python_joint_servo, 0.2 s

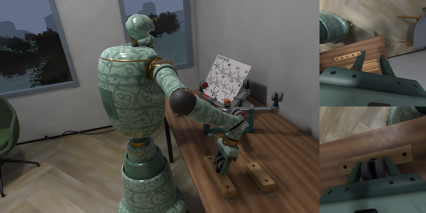R joints 102 119 -131 108 109 -90 44, 101 -541 66, -33 17 -93, 45 89 0, 63. L joints 91 76 -71 103 135 -126 16, 444 436 303, 1 0 -100, 82 57 1, 42. Torso joints 300. Base. Camera -489 -1058 737, 49 77 -41, 81 -58 -13
right.servo_j([1.778, 2.084, -2.281, 1.889, 1.900, -1.564, 0.765])
right.gripper.move(0.063)
left.servo_j([1.584, 1.330, -1.238, 1.804, 2.353, -2.195, 0.284])
left.gripper.move(0.042)
torso.move(0.300)
base.move(0.000, 0.000, 0.000)

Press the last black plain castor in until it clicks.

right.servo_j([1.794, 2.081, -2.305, 1.882, 1.885, -1.549, 0.761])
left.servo_j([1.581, 1.329, -1.239, 1.802, 2.350, -2.192, 0.281])
